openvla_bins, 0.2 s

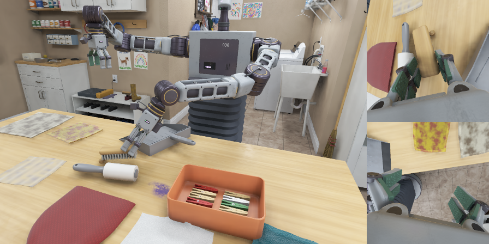R -404 -268 1111, -1 92 39, -69 -29 67, 112. L -187 87 816, -57 81 15, -2 -19 98, 45. Camera 464, 1 -92 -38

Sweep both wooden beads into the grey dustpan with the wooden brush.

128 128 128 128 128 128 255 125 125 134 127 101 120 82
